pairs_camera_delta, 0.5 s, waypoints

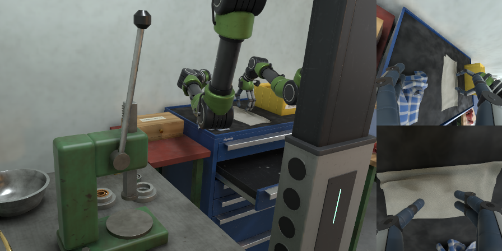R 286 -100 1802, -5 95 32, 53 30 -79, 58, tips 0 -38 146, 12 37 146, -12 37 146. L 77 -162 1642, 14 33 93, 67 -72 16, 126, tips 0 75 145, 12 -74 146, -12 -74 147. Base. Camera 1489, 6 -94 -33

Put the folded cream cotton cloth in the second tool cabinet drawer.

R: position x=-3 y=+34 z=+13 rotation rx=+0.1 ry=+0.4 rz=+0.5 grip=+1 thumb thumb_x=+0 thumb_y=+0 thumb_z=+0 index index_x=+0 index_y=+0 index_z=+0 middle middle_x=+0 middle_y=+0 middle_z=+0 | L: position x=+0 y=+0 z=+0 rotation rx=+0.0 ry=+0.0 rz=+0.1 thumb thumb_x=+0 thumb_y=+0 thumb_z=+0 index index_x=+0 index_y=+1 index_z=+0 middle middle_x=+0 middle_y=+1 middle_z=+0 | base forward=+0 left=+0 turn_left=+0.0
